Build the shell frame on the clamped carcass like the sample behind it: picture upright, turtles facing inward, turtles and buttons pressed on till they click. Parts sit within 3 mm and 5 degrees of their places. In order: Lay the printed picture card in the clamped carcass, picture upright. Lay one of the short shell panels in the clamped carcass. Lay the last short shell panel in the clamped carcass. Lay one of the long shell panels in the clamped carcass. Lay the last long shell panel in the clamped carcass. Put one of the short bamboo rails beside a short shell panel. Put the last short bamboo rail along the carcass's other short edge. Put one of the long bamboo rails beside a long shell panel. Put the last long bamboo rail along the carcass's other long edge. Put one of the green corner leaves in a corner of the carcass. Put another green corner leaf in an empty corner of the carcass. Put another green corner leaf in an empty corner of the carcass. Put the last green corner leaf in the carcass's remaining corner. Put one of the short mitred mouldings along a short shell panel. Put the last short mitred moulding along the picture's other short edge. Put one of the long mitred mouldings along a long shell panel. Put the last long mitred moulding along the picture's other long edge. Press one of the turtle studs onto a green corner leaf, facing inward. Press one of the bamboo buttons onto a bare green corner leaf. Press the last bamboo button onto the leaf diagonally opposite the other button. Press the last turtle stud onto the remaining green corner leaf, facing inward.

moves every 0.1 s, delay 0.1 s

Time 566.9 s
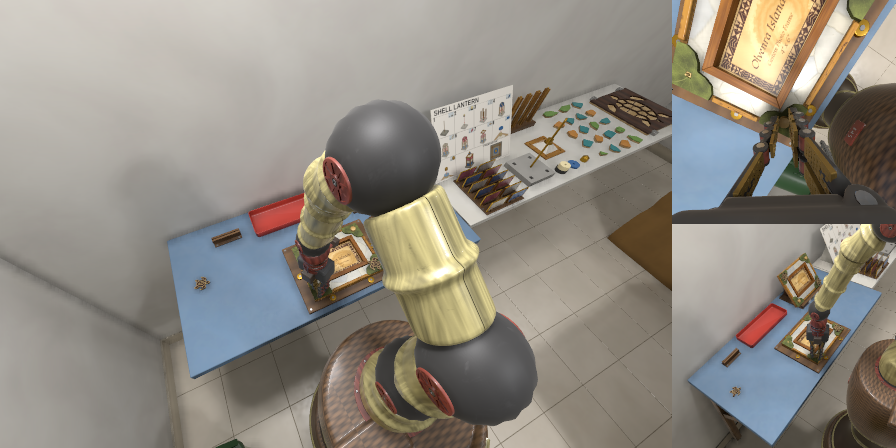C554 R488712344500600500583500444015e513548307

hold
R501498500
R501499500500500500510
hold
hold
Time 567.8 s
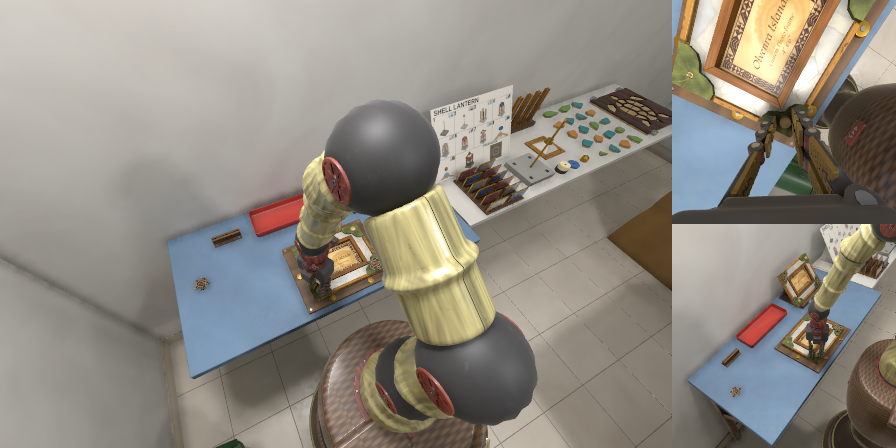C554 R488712344500600500583500444026e512548307

hold
hold
R502496499
R500493499500501500500
R491488501500507500500
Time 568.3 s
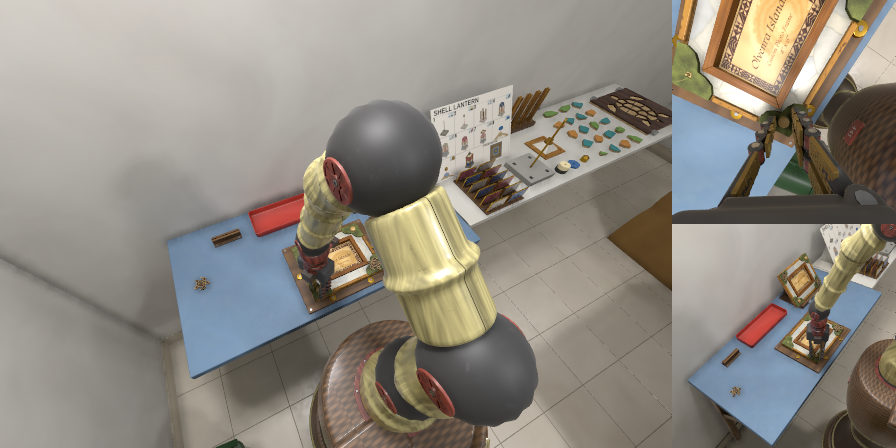C554 R488711344500600500583499444026e513548306

R479485502500515500537
R462486504500526500500
R448490505500536500500
R439494506500543501500
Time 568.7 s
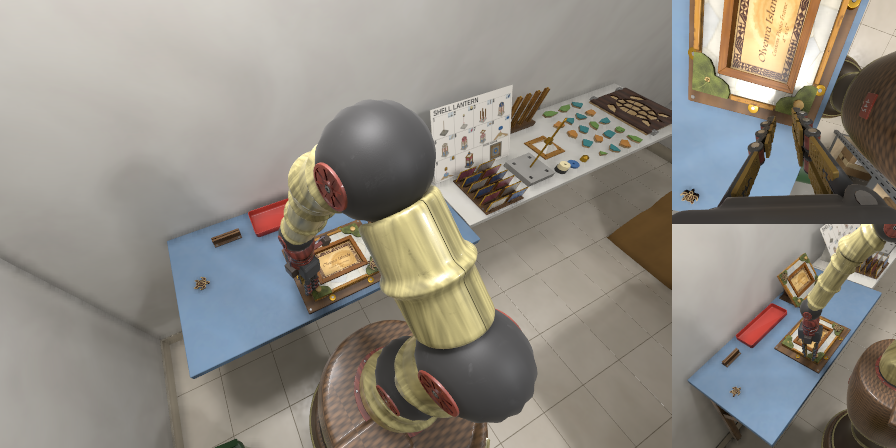C554 R477706346501600500564499424027e510546305

R435497506500545501500
R435498505500546501500
R434498505500547501500
R435498505500547502500
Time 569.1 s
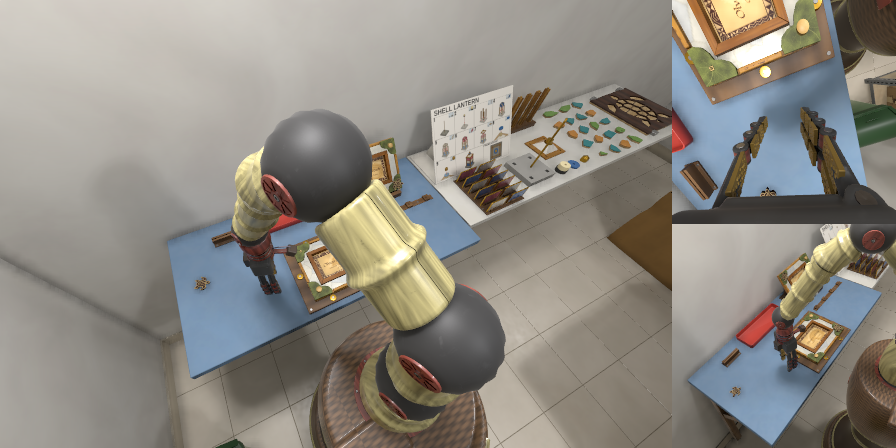C554 R450705348502600500505500400058e497550307

R435498506500546502500
R435498506500546501500
R434498506500546501500
R435499506500546501500
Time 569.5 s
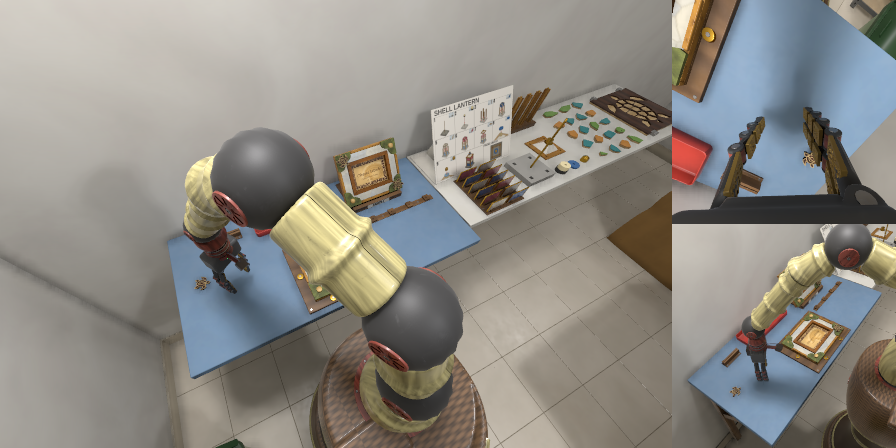C554 R423705350502600500442501418063e483557310

R437500506500545501500
R445503505500540502500
R456508504501532502500
R473513503501521501500
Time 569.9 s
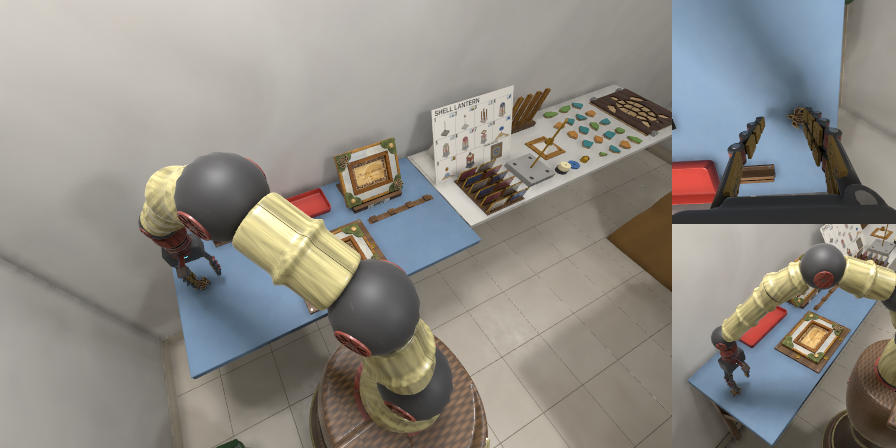C554 R399707353502600500406501466063e469567312

R487516502500511501500
R497514501
R500509501
R501503500
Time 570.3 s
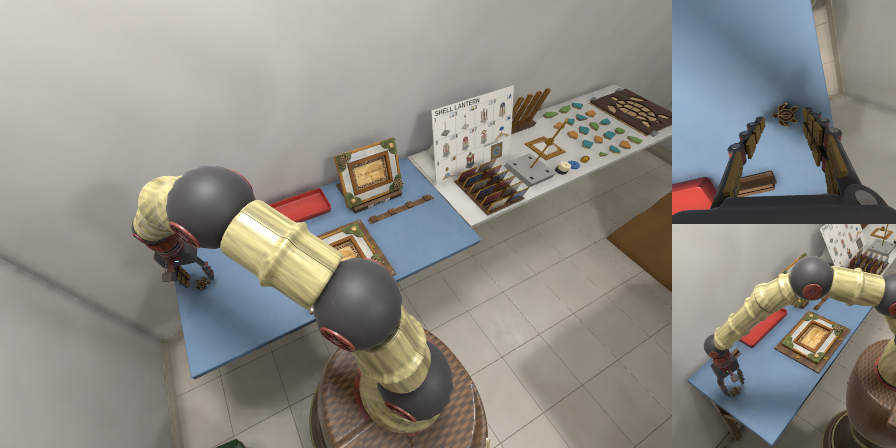C554 R393713353501600500402501480063e462575314

hold
hold
hold
R501503499
R501507499
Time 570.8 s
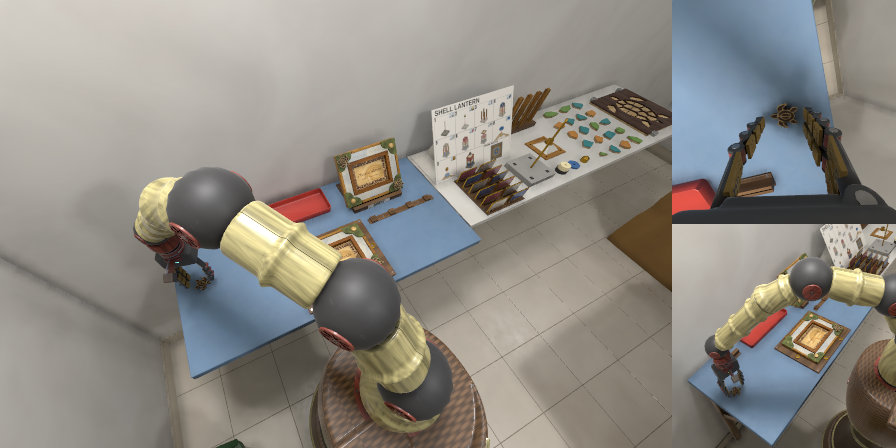C554 R393714354501600500402501480063e462575314

R501511498
R501511499
R501509499
R501505500
